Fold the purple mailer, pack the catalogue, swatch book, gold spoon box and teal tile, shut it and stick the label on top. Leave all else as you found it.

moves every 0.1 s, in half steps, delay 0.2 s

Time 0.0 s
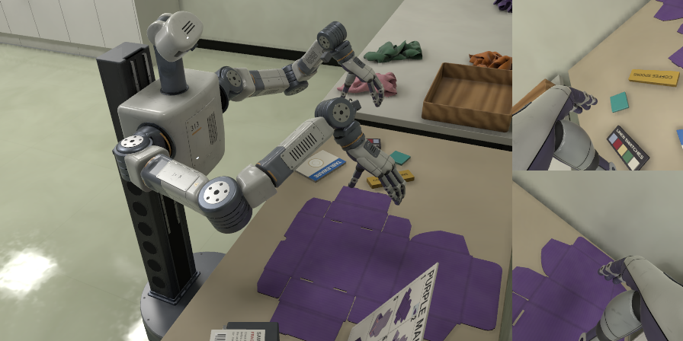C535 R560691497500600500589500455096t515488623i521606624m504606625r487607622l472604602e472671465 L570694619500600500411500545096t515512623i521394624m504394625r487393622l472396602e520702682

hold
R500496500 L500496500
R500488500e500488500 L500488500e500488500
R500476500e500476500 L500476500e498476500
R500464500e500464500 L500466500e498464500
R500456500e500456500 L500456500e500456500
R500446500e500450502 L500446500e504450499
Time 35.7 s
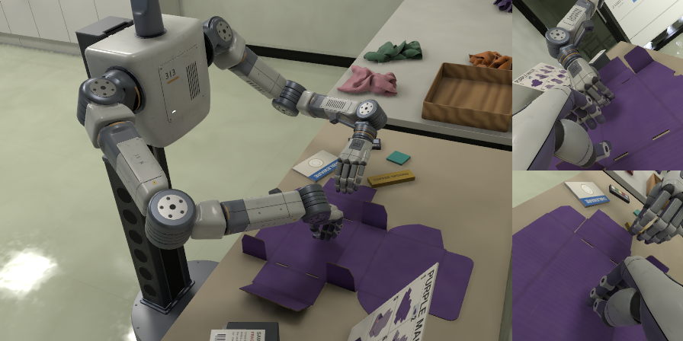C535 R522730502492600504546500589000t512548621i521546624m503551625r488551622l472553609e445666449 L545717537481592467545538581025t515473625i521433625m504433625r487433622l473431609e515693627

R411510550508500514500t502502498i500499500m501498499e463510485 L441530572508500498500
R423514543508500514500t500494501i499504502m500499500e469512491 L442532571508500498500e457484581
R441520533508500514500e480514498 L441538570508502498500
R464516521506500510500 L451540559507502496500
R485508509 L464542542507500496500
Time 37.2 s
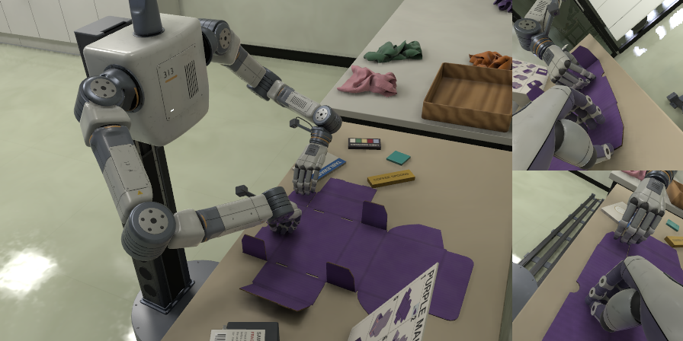C535 R497738519478597513545498589000t514546620i521548625m504544621r489543617l472553609e434672446 L519735561486596475547529583030t515478626i521433625m504433625r487433622l473431609e495693656

Rt507532480 L499452487467500519500t501490498
Rm501495499 L495450475471500517500t501488498
Rt508532481i498479489m502495499 L486456462475502517500t501485498
L477462446479502515500t501482497
Rt506528483i499482491m501496500 L468480435483502510500t501480497
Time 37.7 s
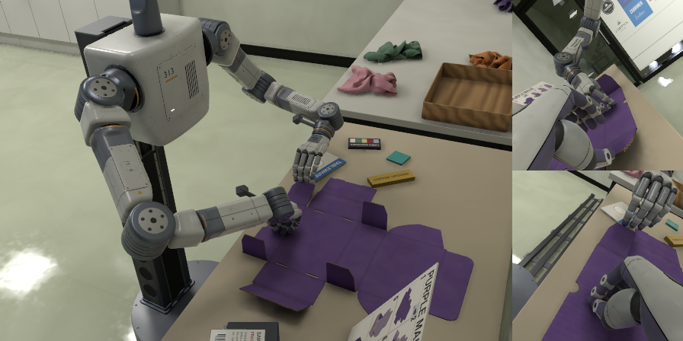C535 R497738519478597513546498589000t513548620i521548624m503545621r489543617l472553609e434672446 L518723559474583451540556573035t515484625i521433625m504433625r487433622l473431609e490695657

Rt503521488i498486494m499498501 L462504427486500508500t500482497
Rt501513492i499490496m498500502 L466520432489500509500
Rt501504496i501494498m499503503 L472528437489500509500t501505502
Rt500496500i503499500m499505504 L477538446t500509503
Rt499494501i500503501m498507506 L480546454497500502500t500513504
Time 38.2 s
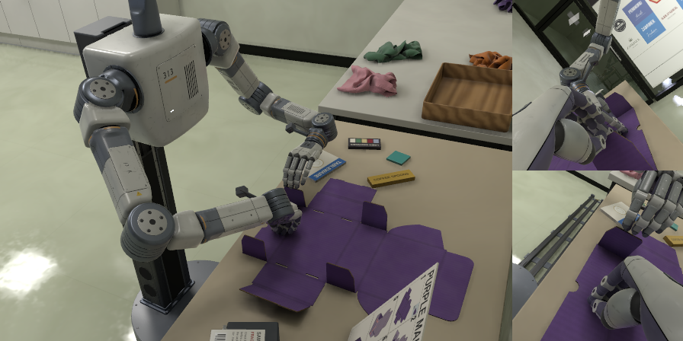C535 R497737518478597514546497589000t514547621i521550625m504545621r489543617l472553609e434672446 L509720543467574442536567565010t515458620i521433625m504433625r487433622l473431609e487702649

Rt499495501i500504501m498508506 L488536468t500513504
Rt498495500i501504501 L497518483t500511503
L503506493t500509502
Rt499495501m497509506
hold
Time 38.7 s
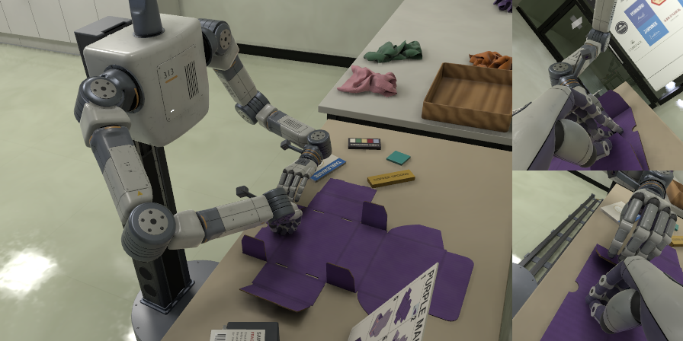C535 R497738518478597514545498589000t514544620i523549625m504543620r489542616l472553609e434672446 L505727536466572440536569563025t516473625i521433625m504433625r487433622l473431609e484706641

Rt499495501i501504502 Lt499502500
L505504497t499501499
Ri501505502 L507506496
L509506495t500500499
Rm496510507 Lt500499500
Rt500495501i502506502
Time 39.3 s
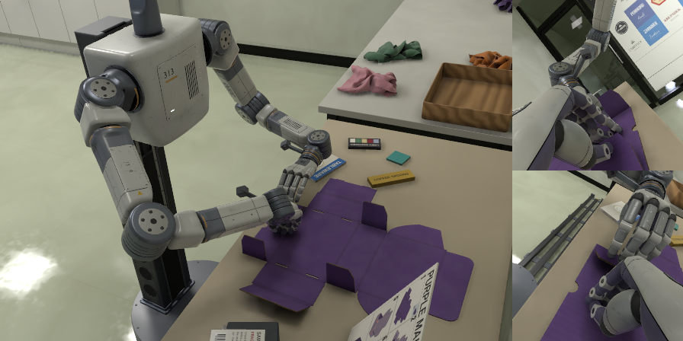C535 R498738518478597514546498589000t515543619i523548625m504543620r489542616l472553609e434672446 L505727536466572440536569563028t515476625i521433625m504433625r487433622l473431609e484707641

L504502495
Rm496511507 Lt499499500
L501514490t499498500
Rt500496501 L498536485
L498538485
hold
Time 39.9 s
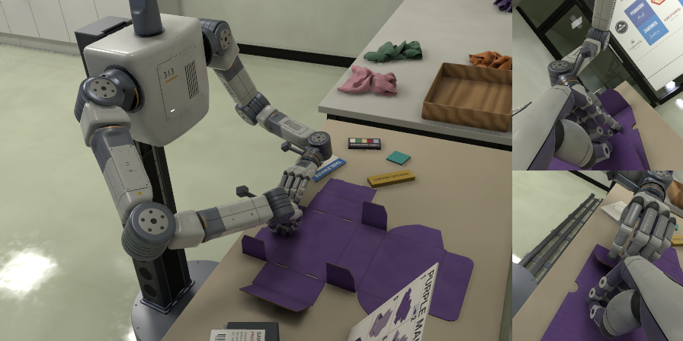C535 R498738518478597513546498589000t515541619i523548625m504543620r489542616l472553609e434672446 L505729535466572440536569563026t515474624i521433625m504433625r487433622l473431609e484707640

L508484505510500497500t500501500
Rt500496500 L516444519522500489500
L526418536530500484500t500502500
L533416548534500482500
L528440539525500487500
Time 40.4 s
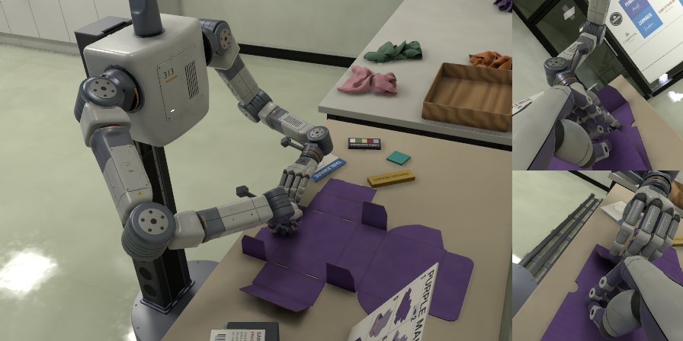C535 R498738518478597513546498589000t515540619i523548625m504543620r489542616l472553609e434672446 L507725537470579447539561569024t514473624i521433625m504433625r487433622l473431609e486705642

L516472516512500493500
hold
Rt499499501
hold
Rt499500501
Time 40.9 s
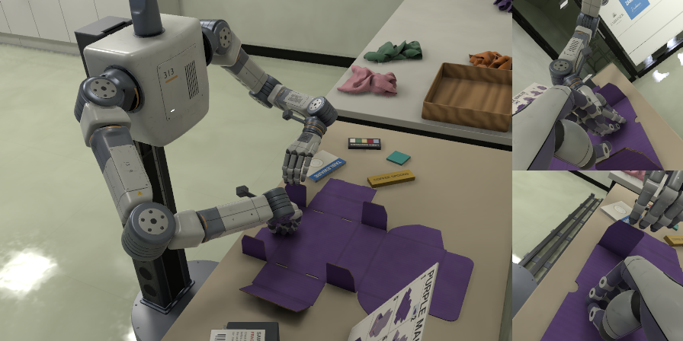C535 R497738518478597513546498589000t515538619i523548625m504543620r489542616l472553609e434672446 L511714544478589459544546577025t514473624i521433625m504433625r487433622l473431609e496697650

Ri501505502
R493540488
R493514488m496510507
R493480488
R513464483498502501500t500504500i500499500m497507505
